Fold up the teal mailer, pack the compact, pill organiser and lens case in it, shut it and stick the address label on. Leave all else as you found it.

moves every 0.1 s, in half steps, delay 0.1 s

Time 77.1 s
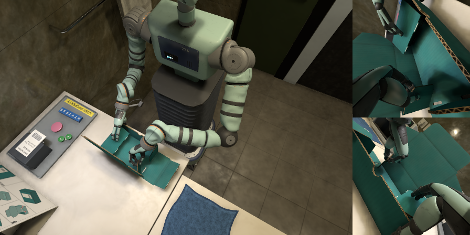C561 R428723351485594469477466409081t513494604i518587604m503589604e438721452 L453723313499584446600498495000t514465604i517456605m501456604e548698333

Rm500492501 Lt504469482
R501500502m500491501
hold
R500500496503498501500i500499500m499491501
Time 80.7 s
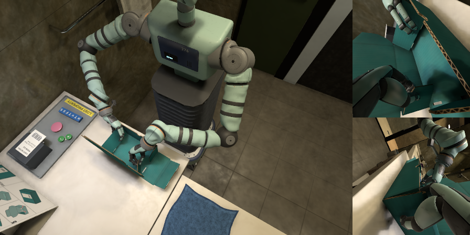C561 R422729349490587452577476441030t513524603i518564605m504569605e384680449 L453723313499584446600498495000t513465604i518456605m505456604e548698333

Rt501508498i500491498m500496499 L502498499500500500500
Rt501509497i499490498m500496499
Rt501510497i499490498m500496499 Lt503470483m499510494
Rt501511497
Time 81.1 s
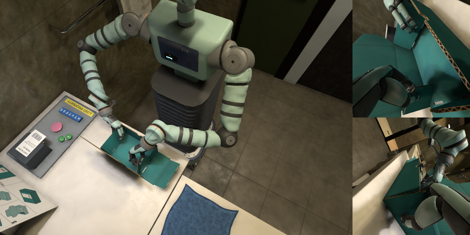C561 R422729349491587452577476441024t513526603i518561605m504564604e384680449 L453723313499584446600498495000t513465604i518456605m505456605e548698333

Rt502513496i500490498m500498500
Lm502508496
Ri500490498m500498500
Rt502515495i499488497m500497499
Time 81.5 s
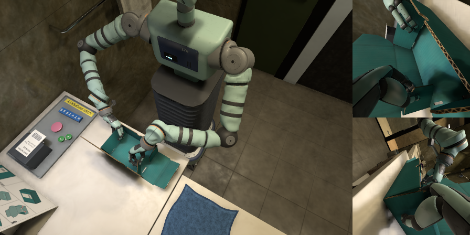C561 R422729349491587452577476441021t513527603i518560605m504562604e384680449 L453723313499584446600498495000t513465604i518456605m502456604e548698333

Rt502517494i499487497 L502502499m500510495
R501496497498498501500t502518494i499486497m500497500 L504508499501498497500
R501496497498490501500t502519493m500497500 L504512499500498496500
R499496498497478497500t502520492i499485496m500496499 L504512499
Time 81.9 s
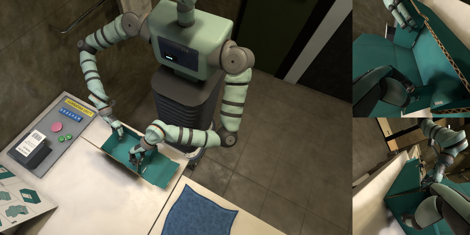C561 R422729349491587452577476442019t513528603i518559605m504560604e384680449 L453723313500584446600498496000t513465604i518456605m504456605e548698333

R495496498493474494500t502521492i499483495m500495499
R497494497492482495500t502521491i500482494
R501494497493490494500t502521491i500481494m500495499
Rt502522490i500481493m500495498
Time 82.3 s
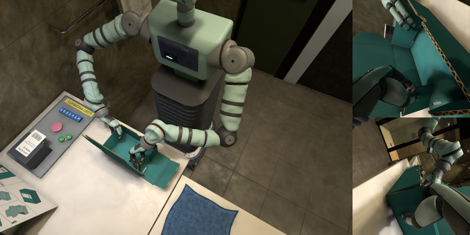C561 R421729349501585448584471455015t514531603i517558605m504559604e383677448 L453724313501584446600497496000t513466604i517456605m504457604e547698333

R504494499
Rt501523489i499480493m500495498
Rt501524488i498480492m500495498 Lm500508496
hold
